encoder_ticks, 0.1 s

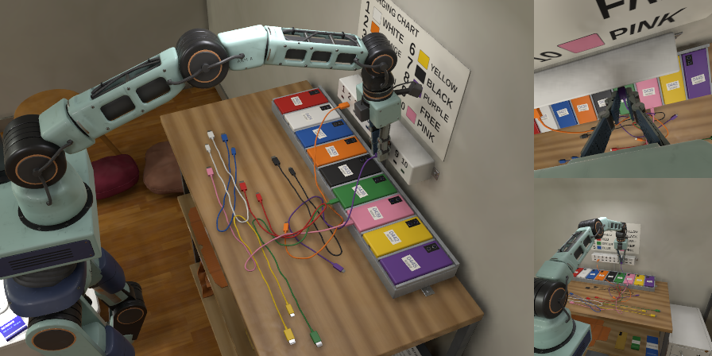R joints -5 64 -14 40 15 68 -11, 763 2 183, 17 2 -98, 10 -100 0, 15. Torso joints 436. Base. Camera 240 -873 1087, 19 68 -71, 96 -28 -1
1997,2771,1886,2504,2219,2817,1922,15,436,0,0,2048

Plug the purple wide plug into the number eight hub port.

2002,2797,1887,2453,2220,2833,1929,0,436,0,0,2048
